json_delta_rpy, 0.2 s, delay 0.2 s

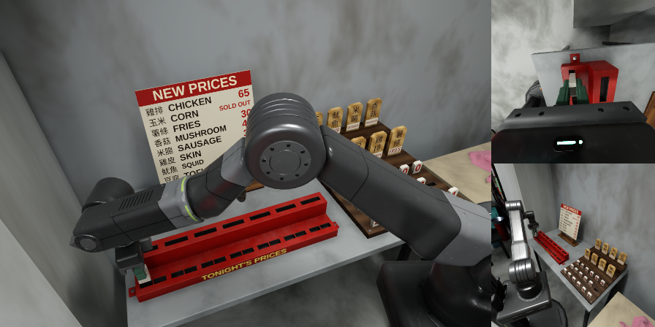R 133 689 49, 0 0 -100, 93 36 0, 11. Base. Camera -294 399 685, 79 5 -61, 3 -100 -5

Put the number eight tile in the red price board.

{"arm": {"position": {"x": -0.5, "y": -0.3, "z": -5.1}, "grip": 0.00}}
